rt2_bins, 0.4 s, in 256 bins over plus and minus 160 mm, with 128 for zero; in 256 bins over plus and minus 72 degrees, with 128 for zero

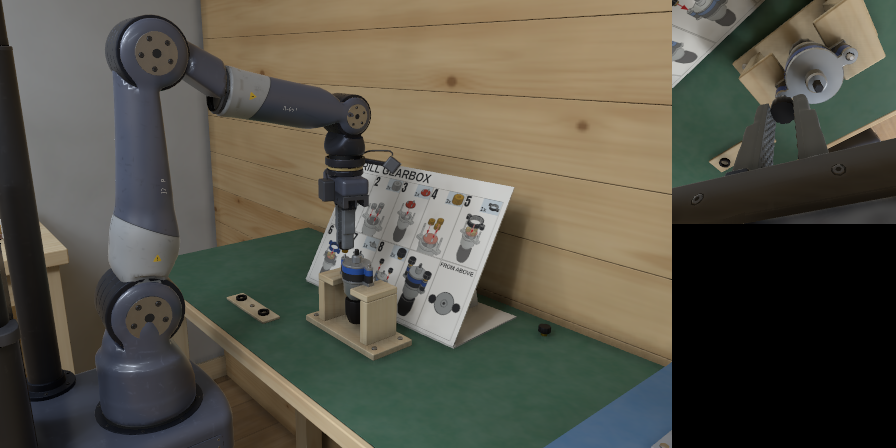R 426 -36 171, 0 0 -100, -31 -95 0, 19. Base. Camera -193 -830 492, 58 77 -28, 80 -60 -1

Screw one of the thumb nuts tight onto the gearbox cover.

0 128 128 124 128 128 128 254 128 128 128
